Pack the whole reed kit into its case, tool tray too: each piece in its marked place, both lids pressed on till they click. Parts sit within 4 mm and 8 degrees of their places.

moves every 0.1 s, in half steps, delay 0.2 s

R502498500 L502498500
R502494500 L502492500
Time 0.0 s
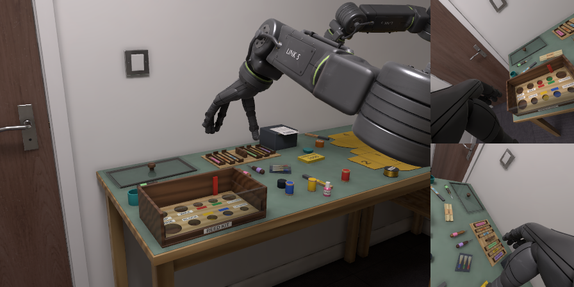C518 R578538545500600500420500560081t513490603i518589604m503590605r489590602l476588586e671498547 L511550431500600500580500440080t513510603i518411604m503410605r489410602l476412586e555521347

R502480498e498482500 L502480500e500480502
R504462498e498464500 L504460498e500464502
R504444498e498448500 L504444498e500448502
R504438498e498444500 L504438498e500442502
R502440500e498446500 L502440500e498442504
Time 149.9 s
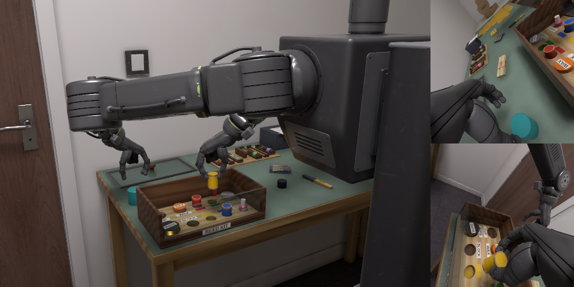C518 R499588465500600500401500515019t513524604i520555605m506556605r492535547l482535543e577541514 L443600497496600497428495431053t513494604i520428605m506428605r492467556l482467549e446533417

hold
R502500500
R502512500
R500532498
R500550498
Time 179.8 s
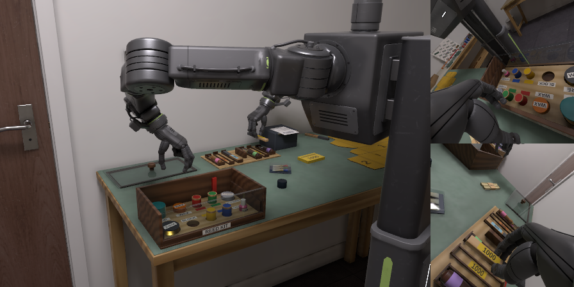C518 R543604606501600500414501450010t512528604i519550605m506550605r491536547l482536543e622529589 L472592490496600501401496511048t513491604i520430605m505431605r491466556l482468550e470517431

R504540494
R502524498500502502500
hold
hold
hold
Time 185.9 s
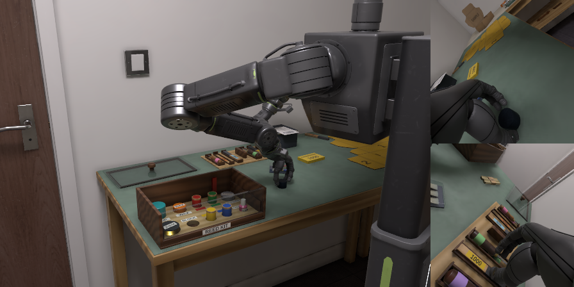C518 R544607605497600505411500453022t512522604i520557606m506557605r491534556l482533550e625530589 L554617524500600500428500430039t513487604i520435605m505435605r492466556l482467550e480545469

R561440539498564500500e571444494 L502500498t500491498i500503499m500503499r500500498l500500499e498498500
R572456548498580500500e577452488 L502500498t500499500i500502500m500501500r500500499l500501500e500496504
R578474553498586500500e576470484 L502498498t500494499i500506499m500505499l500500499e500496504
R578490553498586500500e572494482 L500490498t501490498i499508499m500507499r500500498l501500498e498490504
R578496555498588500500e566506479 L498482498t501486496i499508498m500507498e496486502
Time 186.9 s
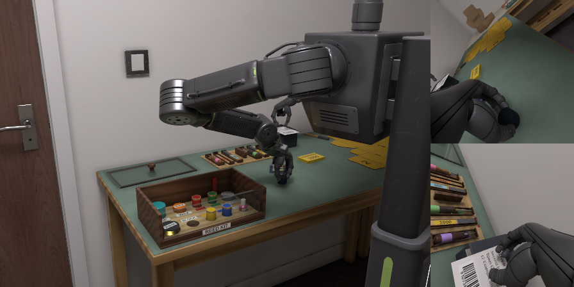C518 R572596626502600502418500557025t512521604i520558606m506558605r491534556l482533550e653521583 L554612524500600501428500430024t513479604i520442605m505442605r492466551l482467546e479542469

R580500557500588500500 Lr500500498l501499498
R580504557500590500500
R580510557500590500500
R580518555500590500500 Lr500499498l500499499
R580522555502588500500
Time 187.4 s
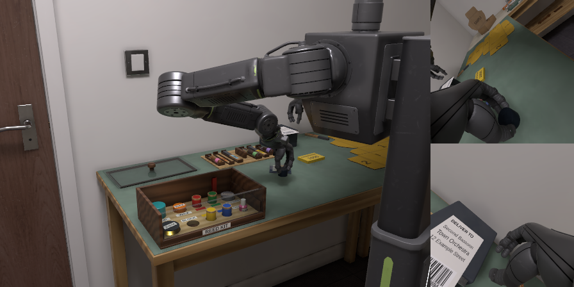C518 R589597638502600500469501595025t512521604i520558606m506558605r491534556l482533550e657523581 L554607524500600500428500430024t513479604i520442605m505442605r492466549l483466544e478538469

R580526555502588500500e464506517
R580528555502588500500e454506520
R580528555500588500500 Lr499499499l499500499
R578528553500588500500
R570526548500580500500 L500498496
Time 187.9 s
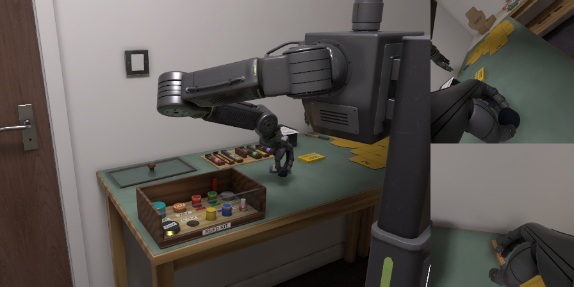C518 R606602651500600499532500595025t512521604i520558606m506558605r491534556l482533550e651524584 L554607524500600500428500430024t513479604i520442605m505442605r492465547l482465543e478538469

R559520541502570500500
R538512525502546500500
R519506510
hold
hold
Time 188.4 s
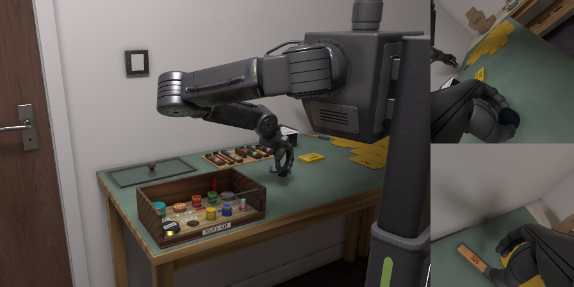C518 R617607659499600500570501572025t512521604i520558606m506558605r491534556l482533550e642528587 L554607524500600500428500430024t513479604i520442605m505442605r491465547l481465542e478538469

hold
hold
R496518500500500498500
R492536501
R492548499
R494548498
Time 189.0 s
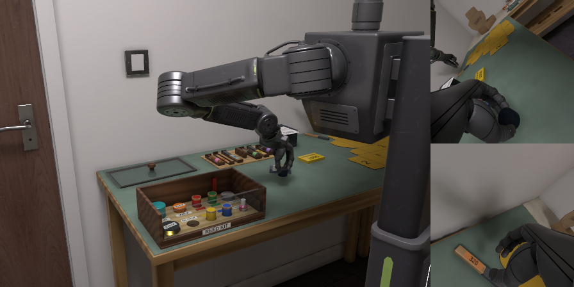C518 R617608659500600500570500571025t512521604i520558606m506558605r491534556l482533550e640529587 L554607524500600500428500430024t513479604i520442605m505442605r491465547l481465542e478538469

R498542496
R500536496
R500522496
hold
hold
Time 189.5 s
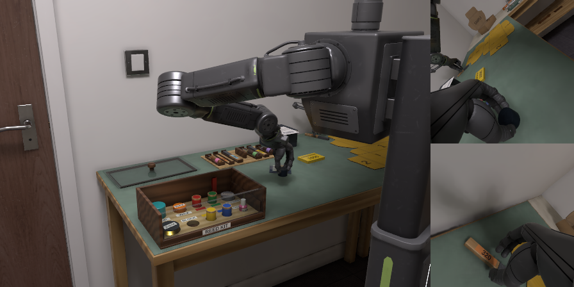C518 R616618659500600500570500571025t512521604i520558606m506558605r491534556l482533550e635535587 L554607524500600500428500430024t513479604i520442605m505442605r491465547l481465542e478538469

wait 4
R500496496
hold
hold
hold
R500498498t501505500i500494500m500495500 L479488492500498500500
L455476484500494500500
Ri500493499m500495500 L426462472500492500500
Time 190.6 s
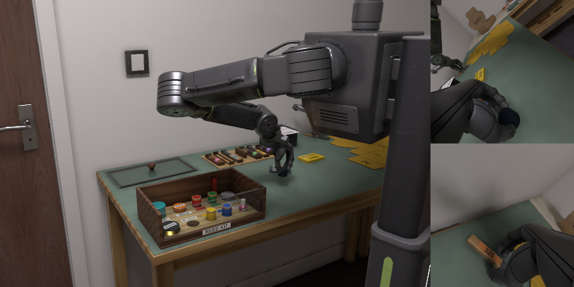C518 R616619659500600500570500571023t512522604i520557606m506558605r491534556l482533550e635535587 L554607524500600500428500430024t513479604i520442605m505442605r491465547l481465542e478537469

Rt500504500i500493499m500495500 L409452460500490498500
Rm500495500 L400444453500488498500
Rt500501500i500496500m500495500 L398440449500488500500
R500490496t500504499i500499500m500498499r500500499e494494505 L398442443500486500500
R500480496t501511497i499497499m499497498r500500498l500500498 L401446439498486500500
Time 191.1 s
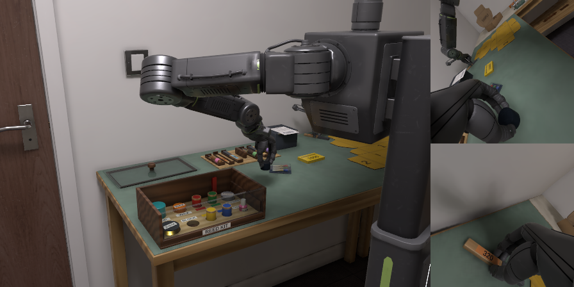C518 R616619659500600500570500571012t513525605i520549605m506550606r491534556l482533550e635535587 L535597516500600501434501425024t513479604i520442605m505442605r491465547l481465542e471524450

R500472498t502516495i499495498m499495497r500500497 L401460431498486500500e506468362
R502466496500502500500i499494497l501500498 L402476424498486500500e518496357
R500456496t501515495i499491497m500493497r500500498l501501498 L405490414500486500500e531520346
R500448496t501514495r500500498 L408498406500486500500e547528349
R500458498i499493498m500493497r500500498l500500498 L412500400498486500500
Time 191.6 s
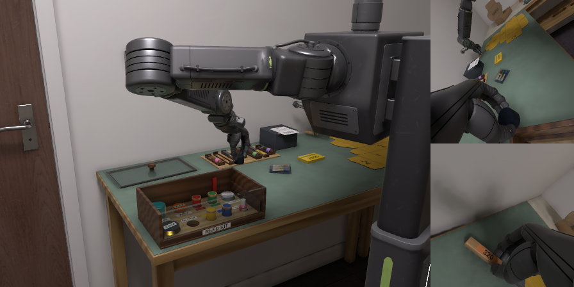C518 R616614659500600500570500571008t513529604i520549605m505550605r492534553l483533548e637531588 L514589502501600501442501418024t513479604i520442605m505442605r491465547l481465542e472518420

Rt501505498i499497499m500497499r500500498l500500498 L419500395498486502500
Rt499492503i500503501m500503502r500500504l500499504 L425500391498486502500
Rt499493503i500502501l500500504 L431500388498486500500
Rt500500501i500498500m500500501r500500503l500500502 L437504384498486500500
Rt500498501i500502501m500501501r500500501l500500501 L444506383498486500500e596526408
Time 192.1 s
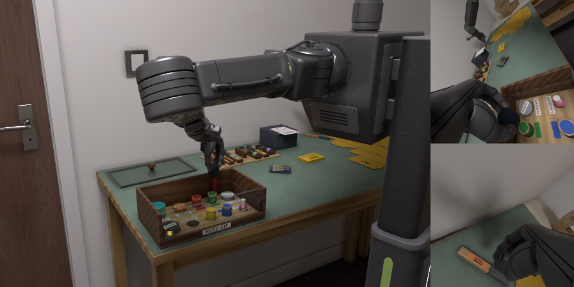C518 R616609659500600500571500571001t513533603i519546605m505546604r492533554l482532549e639529587 L497589481500600501451501413024t513479604i520442605m505442605r491465547l481465542e487524391

Rt501504499i500499499m500498499 L460508406498490500500e576522434
Rt500498501i501502501m500501501 L479506444498494500500
Rt500499501
hold
hold
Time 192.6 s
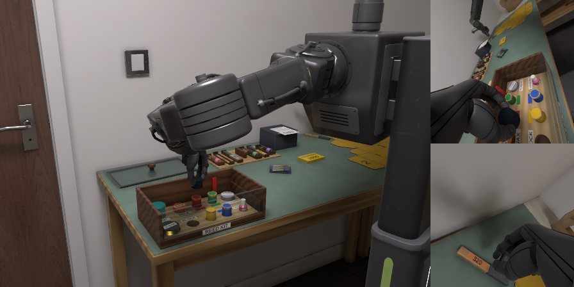C518 R616609659500600500571500571002t513532604i520547606m505546605r492533555l482532550e639529587 L489590464501600501457501410024t513479604i520442605m505442605r491465547l481465542e501527377

hold
R504510496500488500500t500499500i500501500m500501500
R506522497500478502500t500493500i500507500m500507500
R506536499500480502500t500488500i500512500m500512500
R504542498t500490500i500510500m500510500
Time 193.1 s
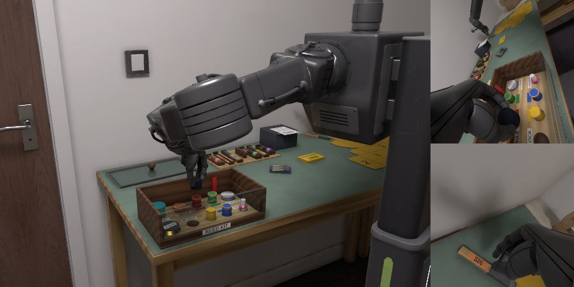C518 R617610659500600500567500575006t513530605i520548606m505548605r492533555l482532550e640529587 L489590464501600500457500410024t513479604i520442605m505442605r491465547l481465542e501527377

R500542498
R500536498
R500522498
hold
hold
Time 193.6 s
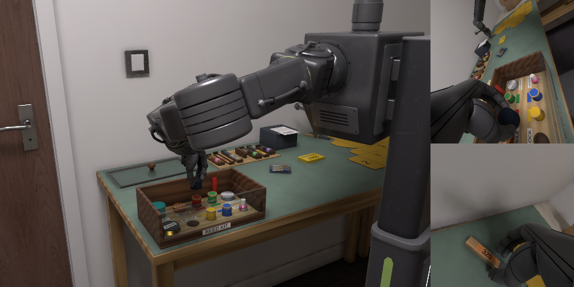C518 R617619659500600500563500578025t513521605i520558606m505558605r492533555l482532550e638534587 L489591464501600500457500410024t513479604i520442605m505442605r491465547l481465542e501527378

hold
hold
hold
R502500500
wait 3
R500500498t500504500i500495500m500497500 L494502475500498500500
Rt500506500i500493500m500495500 L488506457500496502500
Ri500493500m500495500 L488506457
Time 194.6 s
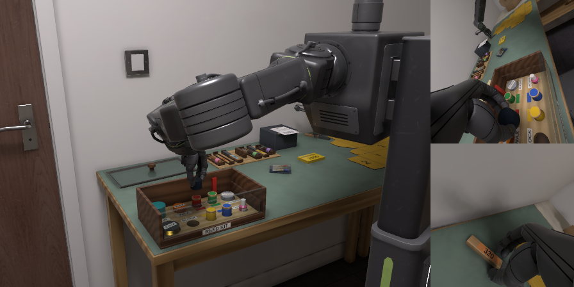C518 R617619659500600500563500578025t513520605i520558606m505558605r492533555l482532550e637534587 L489590464501600500457500410024t513479604i520442605m505442605r491465547l481465542e501527377

R502498498t500505500i500493500m500494500 L494502473
Rt500504500i500494500m500494500
Rm500494500
R500492500t500505499i499496499m500499499
R500482498t501511496i498494497m500497497r500501498l500501498
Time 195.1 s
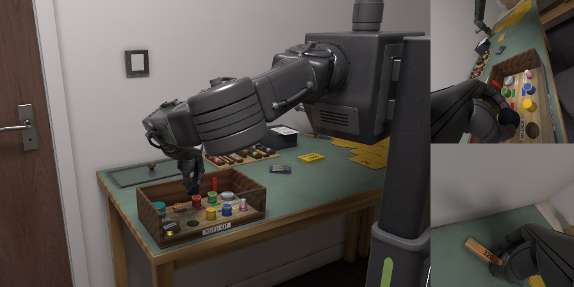C518 R617619659500600500563500578012t512526605i521549606m505551606r492533555l482532550e637534587 L487591458500600500459500409024t513479604i520442605m505442605r491465547l481465542e506528374

R502474498t502517494i498492496m499495496r500500497l501500498
R502468498l501500498
R500458498i498491497m500493498r500500498l501500498
R500450498r500500498
R500458498r500500498l500500498
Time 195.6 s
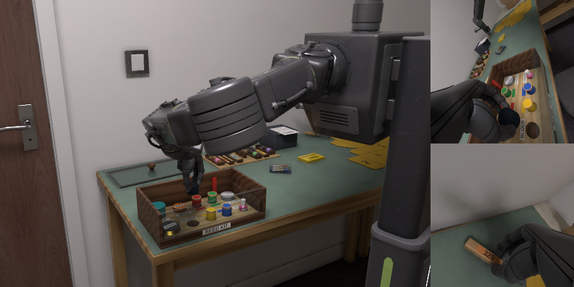C518 R617615659500600500563500578009t512528604i520549606m505551605r492534553l483533548e640531587 L487591458500600500459500409024t513479604i520442605m505442605r491465547l481465542e506528374

hold
Rm499493497r500500498l500500498
hold
hold
Rr500501498l500501499 L500510500
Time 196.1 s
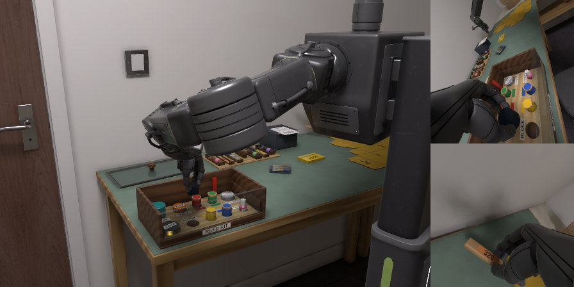C518 R617609659500600500563500578009t512528604i520549606m506550605r492533550l482533545e642529587 L487591458500600500459500409024t513479604i520442605m505442605r491465547l481465542e506528374

L500524500
L498546500
L500564500
L500576498e460482527
Rt503515495r499501499l500501499 L500580498e453482534
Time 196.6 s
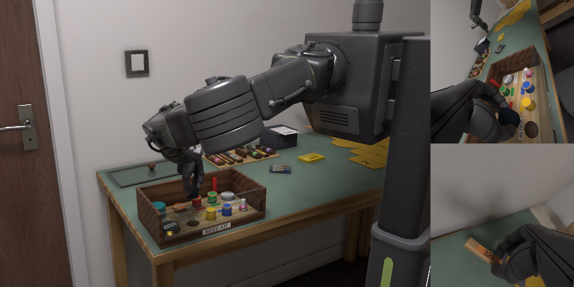C518 R617609659500600500563500578009t512528604i520549606m505550605r492534548l482534544e642529587 L486596459500600500459500409024t513479604i520442605m505442605r491465547l481465542e503527376

L500568498500498500500e457484533
L502552498
L502530498
R502498498
hold
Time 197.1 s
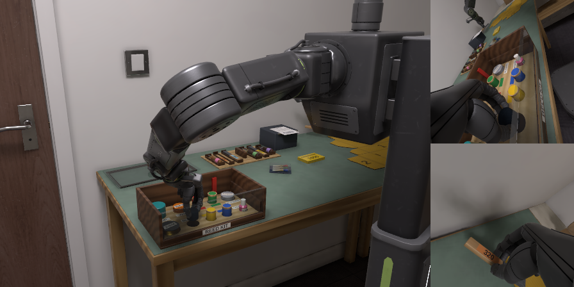C518 R617609659500600500563500578009t513528604i520549606m505550605r491535547l482535543e642529587 L486611459500600500459500409024t513479604i520442605m505442605r491465547l481465542e495525382

hold
hold
hold
hold
L502500500
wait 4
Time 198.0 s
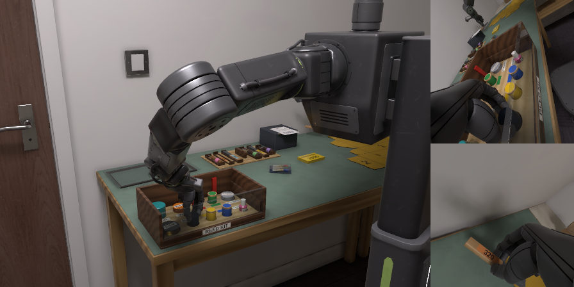C518 R617609659500600500563500578009t513528604i520549606m505550605r491535547l482535543e642529587 L487612459500600500459500409024t513479604i520442605m505442605r491465547l481465542e495525382

L500502496502500500500
L500506496
L500512496
L502518498
L502518498
L502514498
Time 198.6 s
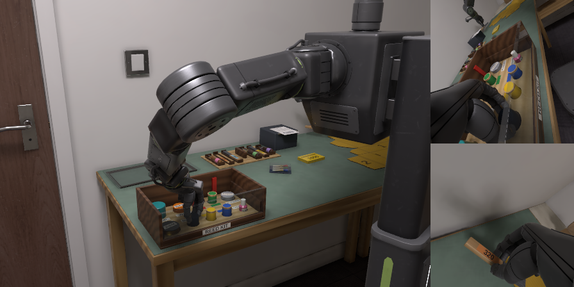C518 R617609659500600500563500578009t513528604i520549606m505550605r491535547l482535543e642529587 L486613459500600501459501409024t513479604i520442605m505442605r491465547l481465542e494525383

hold
hold
hold
R481486484502484500500 Lt501493499i500504500m500504499
R458472470502468500500 L500498498t500501500i500501500m500501500
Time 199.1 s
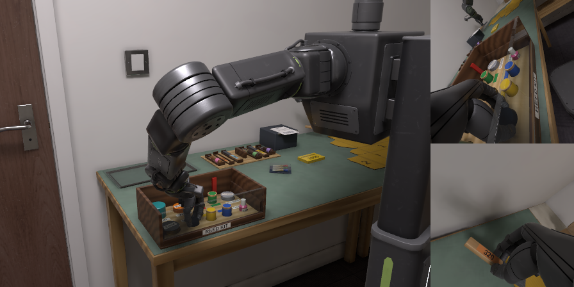C518 R617609659500600500563500578009t513528604i520549606m505550605r491535547l482535543e642529587 L487616459500600501459501409024t513479604i520442605m505442605r491465547l481465542e493525384

R432454450500448500500e539470491 Li500499500m500499500
R413444438500436500500e539468489 L500500498t500501500i500498500m500498500
R400440429500426500500 Lt500501500i500497500m500497500
R394446425500422500500 Lt500502500i500497500m500497500
R390462423500418500500 L502496500t500505500i500494500m500495500r500500502l501501503
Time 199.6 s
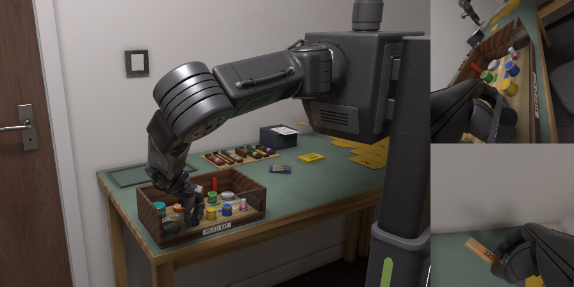C518 R603601650500600500532500595009t513528604i520549606m505550605r491535547l482535543e650524584 L487615459500600501459501409028t513481604i520440605m505440605r491465547l481465542e493525384

R386478420498416500500 L502488498t500506500r500501503
R384490418498414502500e490492505 L500470498i500497500r500501506l501501505e507498493
R382496418498412502500 L500450498t500501500l500501503
R382498418500412502500t501515495r500501500 L502420498
R382498418500412502500 L502398498r500500502l500500501
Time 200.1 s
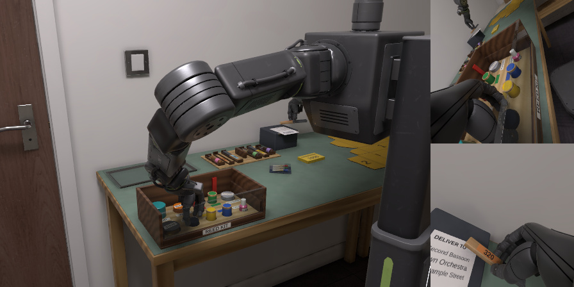C518 R579596633500600500472500596009t513528604i520549606m505550605r491535547l482535543e650522584 L486611459500600500459500409039t513487604i520435605m505435605r491466552l482467547e495524382

R384500418500412502500e448492518 L502404498l501500501e532490475
R385500416498412502500e436488519 L502428500r500500502l501500501e528496480
R382502418500412500500e424484518 L500460500l501500501
R382506420500414500500e412488517 Ll500500501
R382518420500416502500e399492514 L500494498l500500501
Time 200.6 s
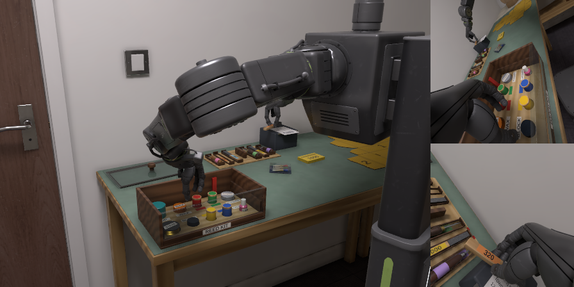C518 R554596616500600500420500560009t512528604i520549606m505550605r491536547l482535543e639520588 L487595459500600500459500409038t513486604i520435605m505435605r491466555l482467549e502522376

R386528422500416502500e391508509 L502498498
R388538422500416502500
R388542424500418502500
R388546422500418502500
R390546423498420502500
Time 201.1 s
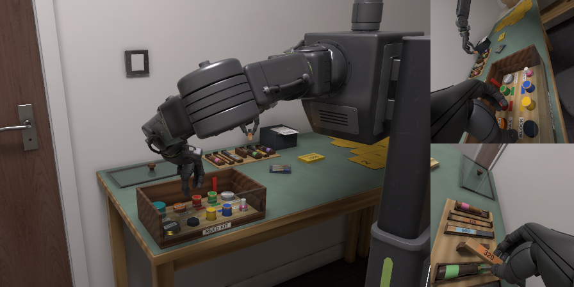C518 R530602600501600501400501502009t512528604i520549606m505550605r491536547l482535543e617523590 L486594459500600500459500409038t513486604i520435605m505435605r491466555l482467550e503522376

R400542427498426502500
R415536437498436504500
R445522457500458504500
R474510478500478502500
R495502494
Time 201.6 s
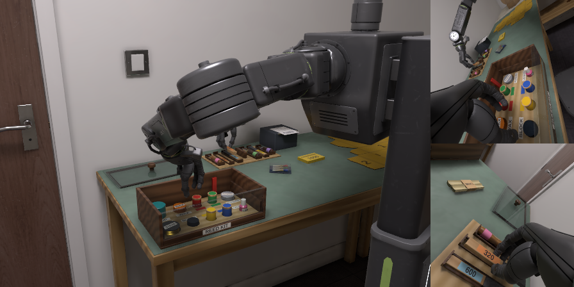C518 R509610586500600500411500453009t512528604i520549606m505550605r491536547l482535543e596540583 L486594458500600500459501409038t513486604i520435605m505435605r491466555l482467550e503522376

hold
hold
hold
R502508500506510504500e506492504
R504518498511518507500
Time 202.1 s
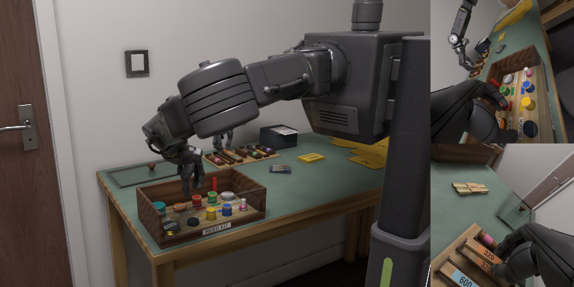C518 R508611586500600500413500451009t512528604i520549606m505550605r491536547l482535543e594541582 L486594458500600501459501409038t513486604i520435605m505435605r491466555l482467550e503522376

R506526497509516507500
R506528495506510504500
R504524496
R502520496
R500512498
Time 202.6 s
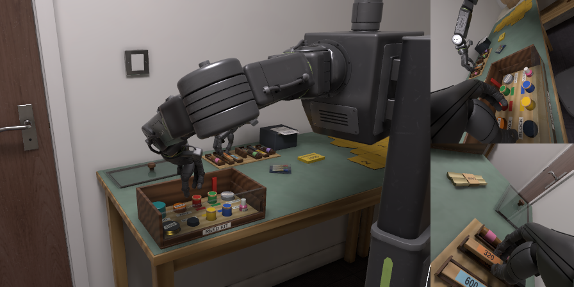C518 R509616585497600505409499458009t512528604i520549606m505550605r491536547l482535543e596541583 L486594458500600501459501409038t513486604i520435605m505435605r491466555l482467550e503522376

R498504498
hold
R504498500
hold
hold
